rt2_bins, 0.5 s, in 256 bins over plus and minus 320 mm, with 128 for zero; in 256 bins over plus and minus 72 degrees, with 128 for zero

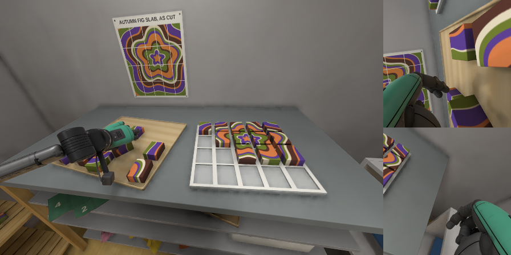R 450 -380 226, 0 1 -100, 100 0 0, 40, tips 15 9 124, 15 84 125, 6 44 74, -9 40 66, -21 39 60. L 495 427 77, 39 68 -62, -87 50 -1, 88, tips 15 4 124, 23 -98 126, 6 -98 125, -10 -40 66, -22 -39 60. Base. Head 18 21. Camera 179 29 390, 80 29 -53, 30 -95 -6

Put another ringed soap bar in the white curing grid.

0 128 128 128 128 128 128 150 128 128 128 128 128 128 128 128 128 128 128 128 128 128 128 130 132 124 128 128 128 36 128 127 128 128 128 128 128 129 128 128 128 128 128 128 128 128 128 128 128 128
